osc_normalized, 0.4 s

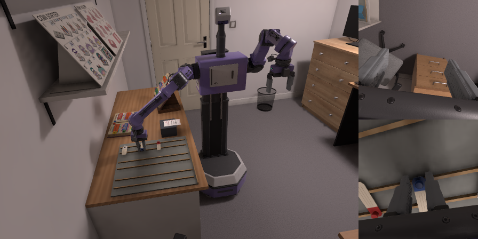R 411 -607 33, 0 0 -100, -6 -100 0, 25. L 589 139 410, 0 0 -100, 0 100 0, 94. Base. Camera 1563 -453 884, -86 7 -51, 13 99 -8

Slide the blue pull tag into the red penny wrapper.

[-0.001, -0.002, -0.002, 0.000, 0.000, 0.000, 0.78, 0.000, 0.000, 0.000, 0.000, 0.000, 0.000, -1.00, 0.000, 0.000, 0.000]
